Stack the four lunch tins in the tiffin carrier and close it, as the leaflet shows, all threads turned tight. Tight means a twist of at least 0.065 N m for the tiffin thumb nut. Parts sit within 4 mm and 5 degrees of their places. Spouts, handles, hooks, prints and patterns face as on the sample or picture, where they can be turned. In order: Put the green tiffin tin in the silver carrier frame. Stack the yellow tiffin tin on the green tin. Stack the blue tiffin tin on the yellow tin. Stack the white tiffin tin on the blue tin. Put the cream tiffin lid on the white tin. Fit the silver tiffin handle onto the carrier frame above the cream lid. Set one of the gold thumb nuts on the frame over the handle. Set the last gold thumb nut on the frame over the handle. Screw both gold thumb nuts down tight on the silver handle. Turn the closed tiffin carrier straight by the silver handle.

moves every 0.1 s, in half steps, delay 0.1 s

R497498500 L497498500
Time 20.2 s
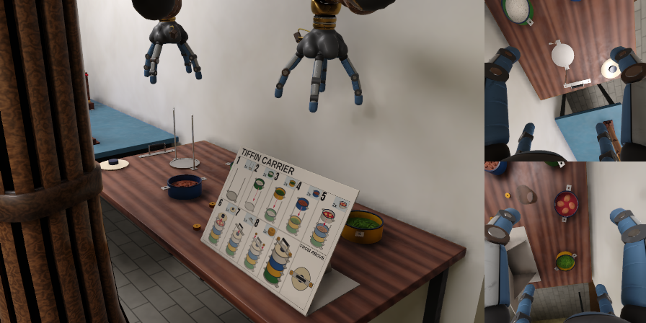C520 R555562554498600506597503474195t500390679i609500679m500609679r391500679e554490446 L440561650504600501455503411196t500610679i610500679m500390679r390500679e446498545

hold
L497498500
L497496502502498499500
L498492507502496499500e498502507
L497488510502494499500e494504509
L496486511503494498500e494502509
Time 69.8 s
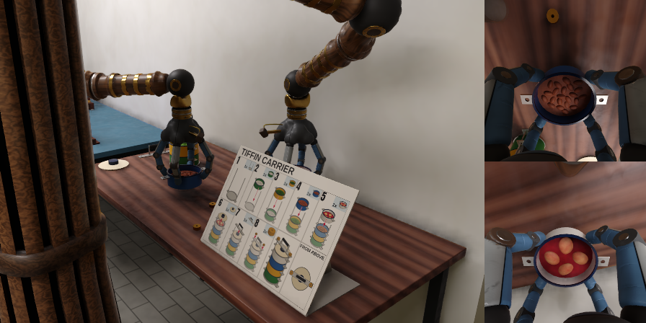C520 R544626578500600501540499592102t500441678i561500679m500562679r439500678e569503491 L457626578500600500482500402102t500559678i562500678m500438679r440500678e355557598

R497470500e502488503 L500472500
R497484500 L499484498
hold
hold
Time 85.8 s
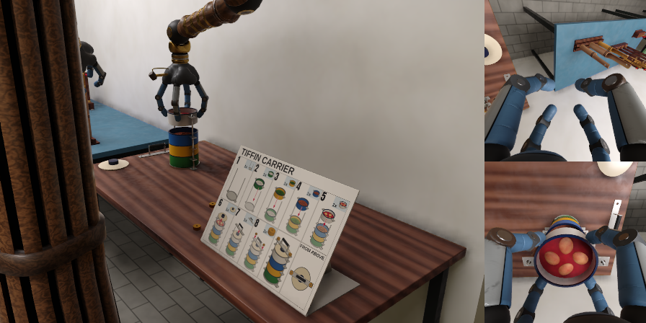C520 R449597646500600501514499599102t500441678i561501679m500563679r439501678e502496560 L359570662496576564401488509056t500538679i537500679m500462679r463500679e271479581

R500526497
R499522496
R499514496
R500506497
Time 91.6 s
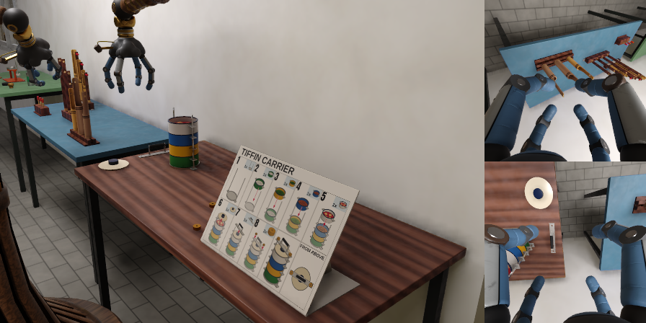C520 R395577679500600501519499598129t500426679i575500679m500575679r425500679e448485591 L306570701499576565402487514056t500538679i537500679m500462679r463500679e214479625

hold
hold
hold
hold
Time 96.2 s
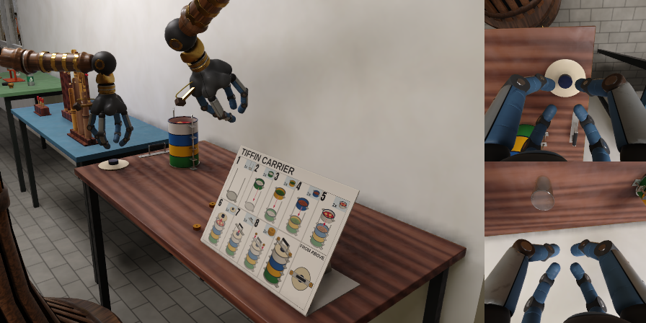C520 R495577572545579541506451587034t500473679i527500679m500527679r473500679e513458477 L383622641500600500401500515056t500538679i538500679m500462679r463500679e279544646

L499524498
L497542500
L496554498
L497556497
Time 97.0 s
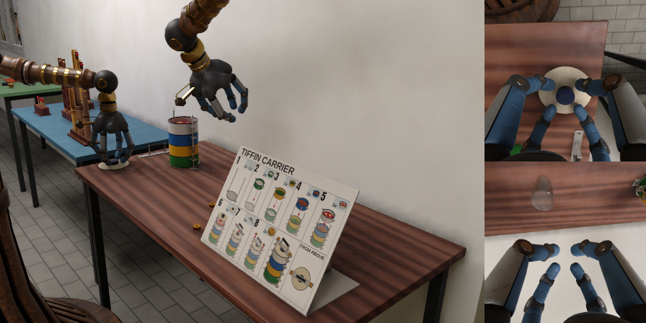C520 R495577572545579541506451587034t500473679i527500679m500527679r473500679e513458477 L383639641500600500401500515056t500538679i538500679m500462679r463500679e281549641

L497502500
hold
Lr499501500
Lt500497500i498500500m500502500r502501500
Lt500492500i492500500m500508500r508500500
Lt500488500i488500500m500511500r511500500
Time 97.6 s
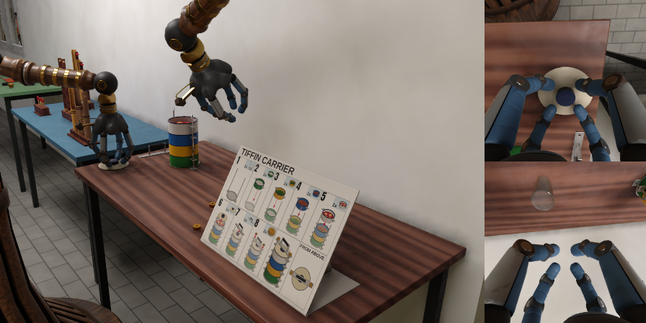C520 R495577572545579541506451587034t500473679i527500679m500527679r473500679e513458477 L383639641500600500401500515054t500536679i537500679m500463679r463500679e281549641

Lt500488500i488500500m500512500r512500500
Lt500488500i488500500m500512500r512500500
Lt500501500i488500500m500512500r502500500
Lt500496497i495500497m500506497r506501497
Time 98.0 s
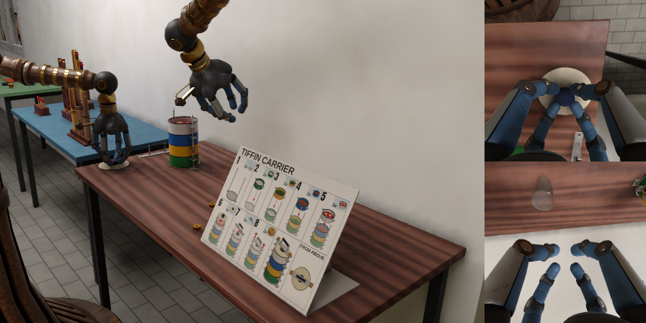C520 R495577572545579541506451587034t500473679i527500679m500527679r473500679e513458477 L383638641500600500401500515032t500525680i526500679m500473680r474499680e281549641

Lt500487492i485500490m500515490r517500490
Lt500478488i477498484m502523484r528499483
Lt500477488i473499483m501527483r530499482
L497500500t500479489m500528484
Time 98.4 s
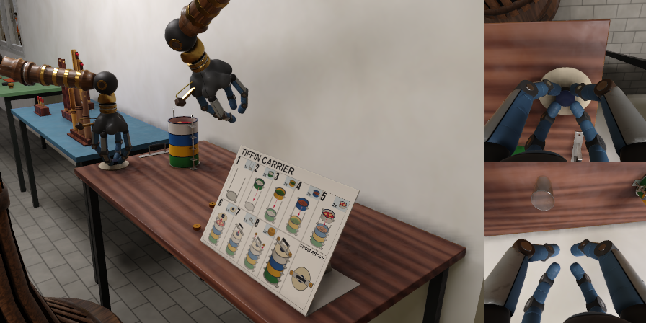C520 R495577572545579541506451587034t500473679i527500679m500527679r473500679e513458477 L383639641500600500401500515030t500524678i524500678m500475678r475500678e281549641

L497490500t500480489r529501484
L497478500i473501484
L500458500
L500446500
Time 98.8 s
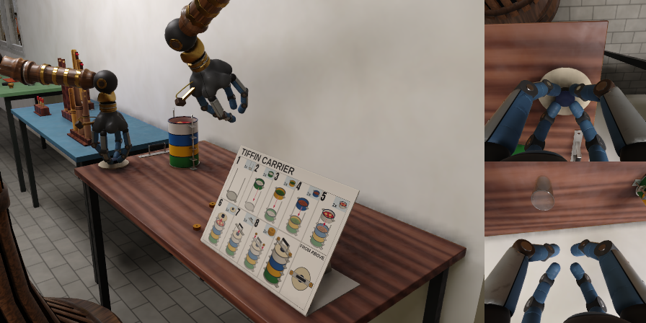C520 R495577572545579541506451587034t500473679i527500679m500527679r473500679e513458477 L383636641500600500401500515030t500524678i524500678m500475678r475499679e280548642

L499452498e500480516
L499466498
L497482500
hold
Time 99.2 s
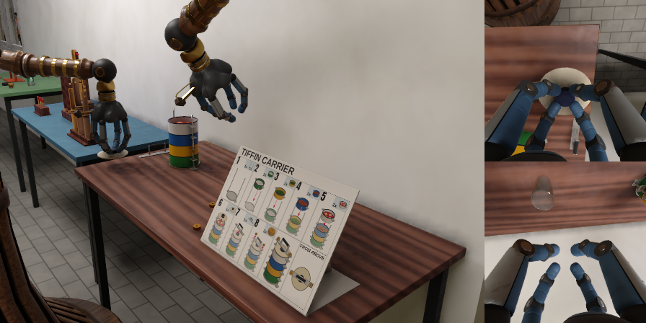C520 R495577572545579541506451587034t500473679i527500679m500527679r473500679e513458477 L383627641500600500401500515030t500524678i524500678m500475678r475499679e279545644

hold
hold
L503490495
L511478488
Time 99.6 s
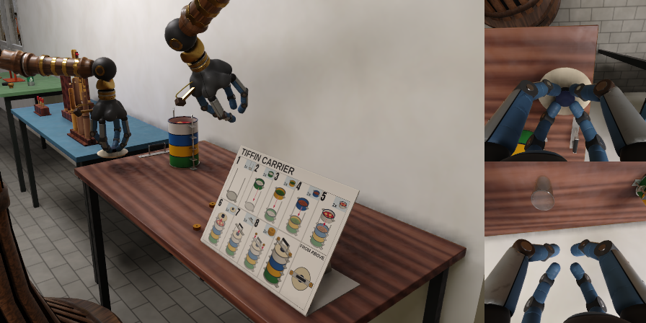C520 R495577572545579541506451587034t500473679i527500679m500527679r473500679e513458477 L383626640500600500401500515030t500524678i524500678m500475678r475499679e280545645

L520462483
L528448477
L540434473
L550426472501500502500
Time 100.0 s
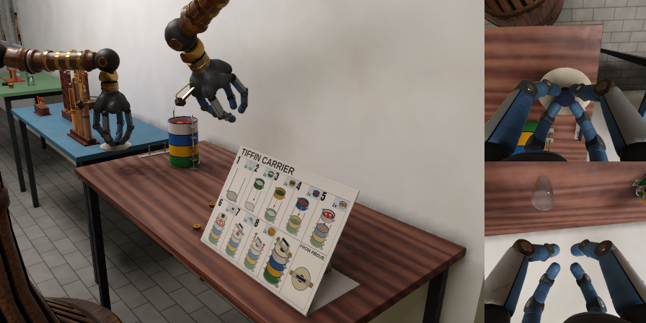C520 R495577572545579541506451587034t500473679i527500679m500527679r473500679e513458477 L390615636500600500401500514030t500524678i524500678m500475678r475499679e286544647

L557424478
L564426486
L570432497
L574438509e586448541
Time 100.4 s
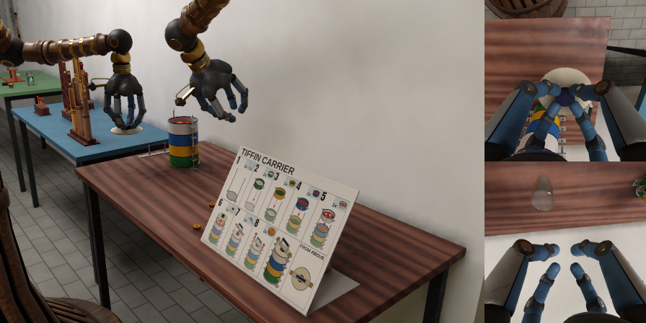C520 R495577572545579541506451587034t500473679i527500679m500527679r473500679e513458477 L404599633499600500401499514030t500524678i524500678m500475678r475499679e303541652

L579444518e588426550
L580448522e585438534
L582452523
L583452525
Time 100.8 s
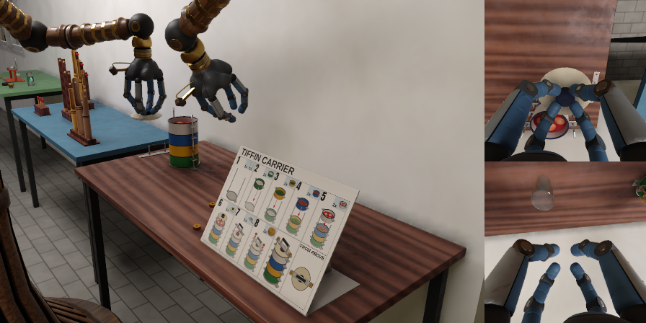C520 R495577572545579541506451587034t500473679i527500679m500527679r473500679e513458477 L422588637498600500401498514030t500524678i524500678m500475678r475499679e322528659

L583454525502500499500
L581458526
L576472526e573462497
L568492522
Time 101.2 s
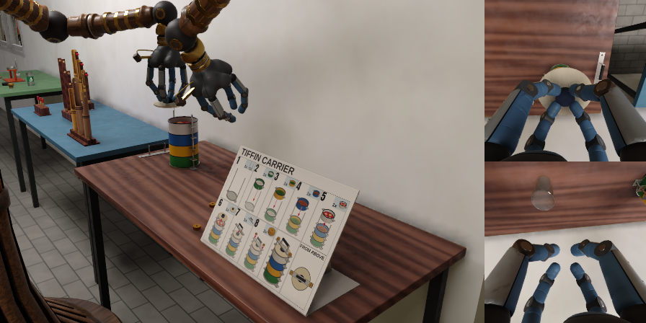C520 R495577572545579541507451587034t500473679i527500679m500527679r473500679e513458477 L439580642498600500401498514030t500524678i524500678m500475678r475499679e336522660

L547518516
L526538510
L509538505
L500528503
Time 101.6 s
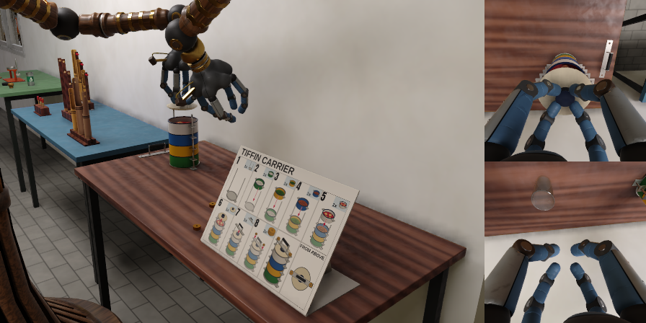C520 R495577572545579541506451587034t500473679i527500679m500527679r473500679e513458477 L449586645498600500401498514030t500524678i524500678m500475678r475499679e346520657

L496514501m499528483r529501482
hold
hold
hold
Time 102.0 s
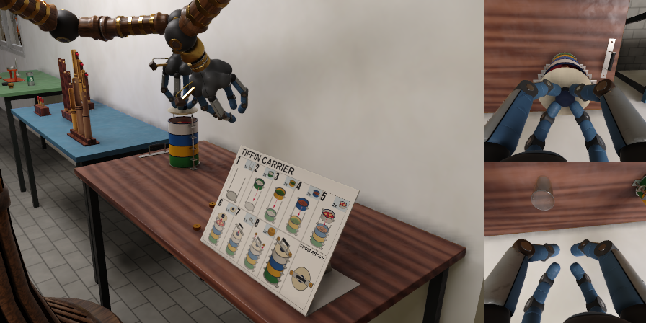C520 R495577572545579541506451587034t500473679i527500679m500527679r473500679e513458477 L449588646499600501401499514030t500524678i524500678m500475678r475500679e346521656

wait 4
L494510499
L494524499
L496532501
L497530500500500500500e506508495
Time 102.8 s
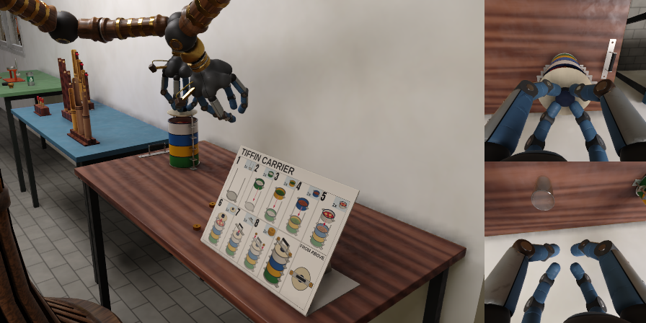C520 R495577572545579541506451587034t500473679i527500679m500527679r473500679e513458477 L448590646499600501401498514030t500524678i524500678m500475678r475500679e345523656

L496524498e505504496
L497518500
L497510500
hold
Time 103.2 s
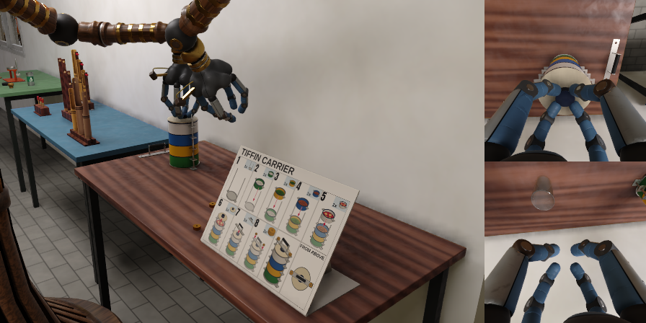C520 R495577572545579541506451587034t500473679i527500679m500527679r473500679e513458477 L449597646498600501401498514030t500524679i524500678m500475678r475500678e345524655

hold
R495510497497500503500 Lt500485493i479501489m499521489r522501488
R490524490492500506500 Lt500495498i493500497m500508497r508500497
R486542483487500513500 Lt500501500i501500500m500499500r499500500
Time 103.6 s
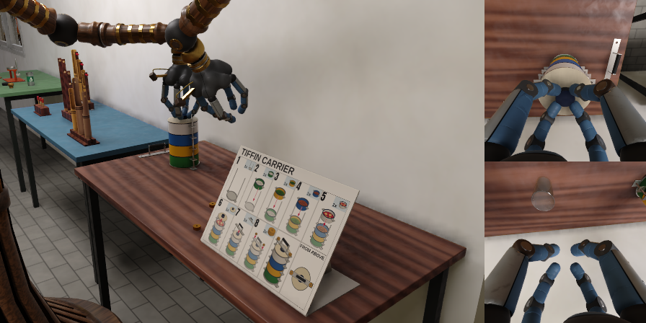C520 R494579571544581540507453588034t500473679i527500679m500527679r473500679e513459477 L448597646499600501401499514030t500524679i524500678m499475678r475500679e345524655

R482558476483498517500 Li501500500m500499500r499500500
R479574471479498522500e504534505 Lt500501499i502500499m500498499r499500499
R475586466476498525500e503562495 Lt500502500i502500500m500498500r498500500
R474590465475498526500e503568495 Lt500506500i506500500m500494500r494500500
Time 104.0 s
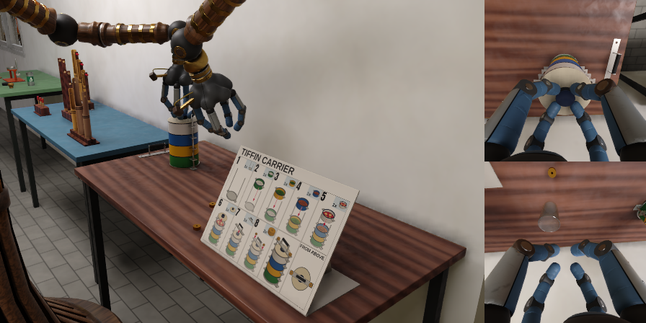C520 R490594566531591529512466593035t500473679i527500679m500527679r473500679e514467477 L448597646499600501401499514034t500526679i526500678m500473678r473500678e345525655

R474590465473498527500e502570499 L497498500t500513500i513500501m500487501r487500500
R472590466473498527500e499578498 L497488500t500520499i521500500m500479500r480500500
R472590466475498526500e494592489 L497472500t500520500i523500500m501475500r480500500
R476582471479498522500e491586489 L496446501500502500500t500516500i519500500m500481500r483500500
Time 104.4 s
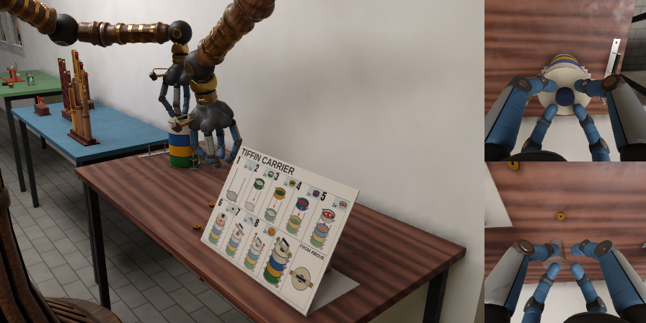C520 R485612558514598513515485598035t500473679i527500679m500527679r473500679e514479476 L449596646498600501401498514058t500539679i537500679m500462678r461500678e345524655

R481568477486498517500e492560506 L494430502497508500500i511500500m500491500
R489550486490498510500e496538517 L488446507497520500500i504500500
R495532494e494536502 L481472515496532498500
R497514497498500501500e493528495 L480490517496536498500
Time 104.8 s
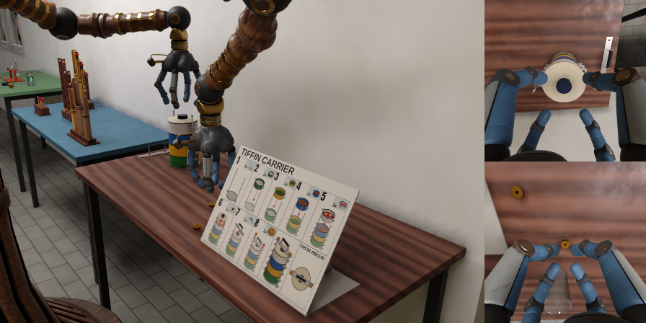C520 R481629553500600501514499599035t500473679i527500679m500527679r473500679e512495475 L447584647499600500403499525091t500555679i555500678m500445678r445500678e343518659

Re496514498 L480496517497536497500
L480498517496536495500
L480498517496536495500
L480498517497538497500
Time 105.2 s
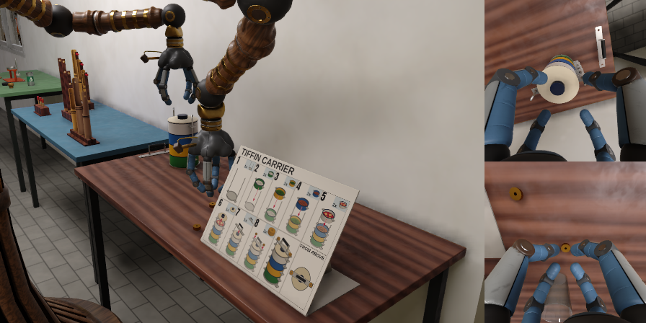C520 R481630552500600500514500599035t500473679i527500679m500527679r473500679e511497474 L443583651501600497414503551091t500555679i555500678m500445678r445500678e337517661

L481500515497538497500
L480500517496536495500
L480498517496536495500e482490510
L478498518499536496500
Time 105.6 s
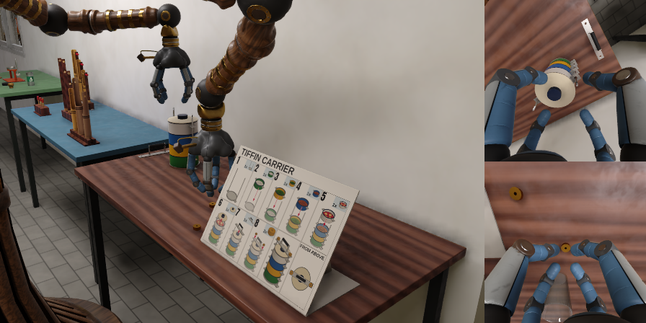C520 R481630552500600500514500599035t500473679i527500679m500527679r473500679e511497474 L440583654503600494432507573091t500555679i555500678m500445678r445500678e332516663

L480498517499536496500
L480498517498536494500
L481498518498536494500
L480500517498536494500
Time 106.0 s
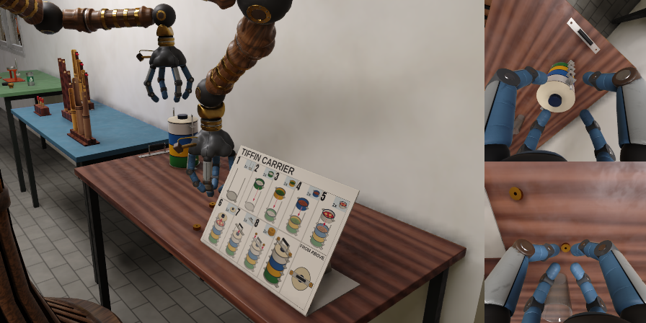C520 R481630552500600500514500599035t500473679i527500679m500527679r473500679e511497474 L436583658505600492456510589091t500555679i555500678m500445678r445500678e327515665

L480500517498536494500
L480498517499536493500e482490507
L480498517499536493500
R497498500 L480498517499536493500
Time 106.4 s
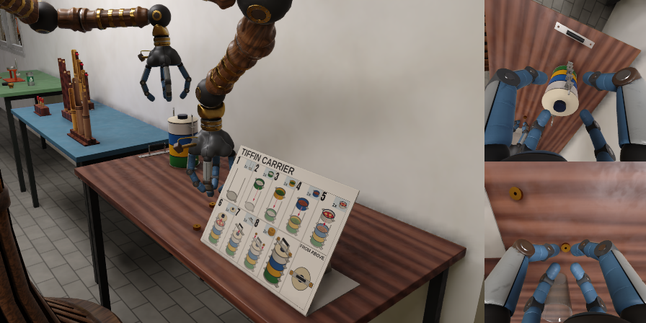C520 R481630552500600500514500599035t500473679i527500679m500527679r473500679e511497474 L433583661507599489480512597091t500555679i555500678m500445678r445500678e323514666

L480498517499536493500
L480498517499536493500
L480498517499536493500
L480500517501536492500
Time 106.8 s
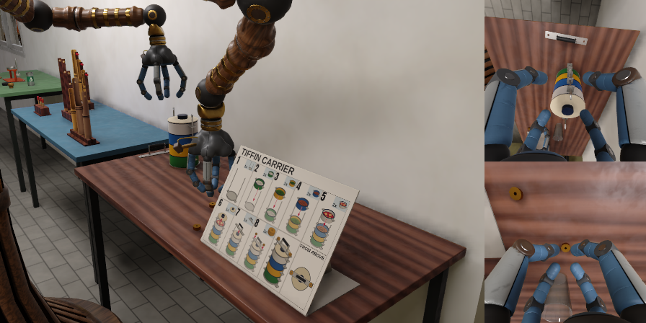C520 R481630553500600500514500599035t500473679i527500679m500527679r473500679e511497474 L429583665509599486508513599091t500555679i555500678m500445678r445500678e318513667

L480500517501536492500
L480498517501536492500e488492505
L480498517501534492500e487488506
L480498517501534492500e487496503
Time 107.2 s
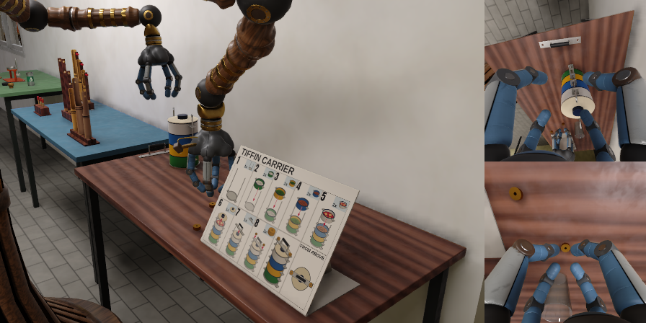C520 R481630553500600500514500599035t500473679i527500679m500527679r473500679e511497474 L425583669511598484539511591091t500555679i555500678m500445678r445500678e313512668

L481498515501536492500
L480498517501536492500
L481500518501536492500
L481508515501536489500
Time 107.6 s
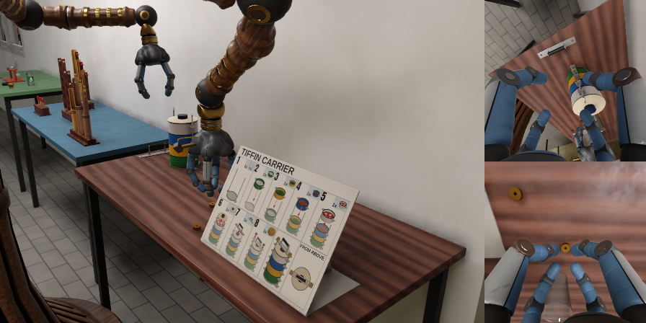C520 R481630553500600500514500599035t500473679i527500679m500527679r473500679e511497474 L421583673512597481563507577091t500555679i555500678m500445678r445500678e309512668

L481522515501534489500
L481554515501530492500e495522491
L486584511502524493500e503532487
L491602505502514496500e510544481
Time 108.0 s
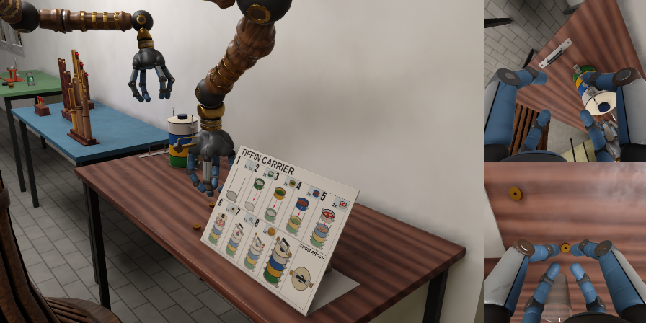C520 R480630553500600500514500599035t500473679i527500679m500527679r473500679e511497474 L418592676514597478581502559091t500555679i555500678m500445678r445500678e306517666

L494604502502506499500e515548477
L496594498e519542479
L497578497e516536482
L499556498e514526486
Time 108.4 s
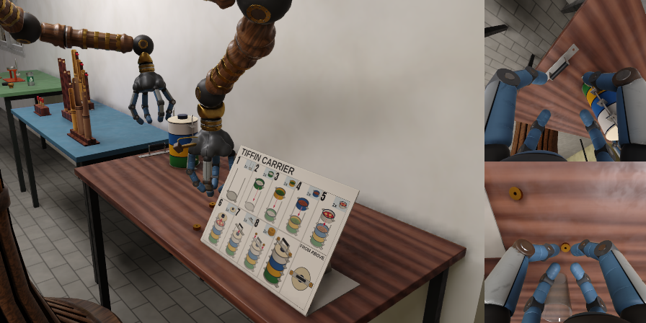C520 R481630553500600500514500599035t500473679i527500679m500527679r473500679e511497474 L417614677514596478584501555091t500555679i555500678m500445678r445500678e309526662

L499536498e512516490
L497514500
hold
hold
